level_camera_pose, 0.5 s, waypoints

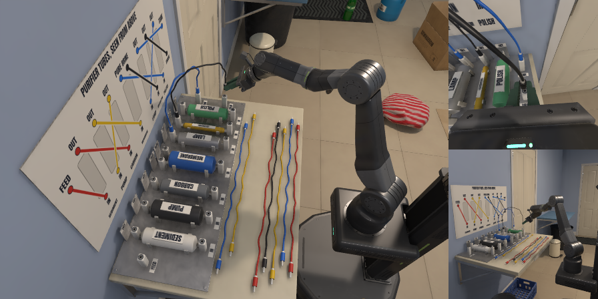R 12 871 1008, -76 62 18, 23 0 97, 13. Base. Camera 999, 0 79 61, 100 0 0
R503718502424562518523500597013 B500500500

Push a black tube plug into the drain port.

R502720503423562518523500597000
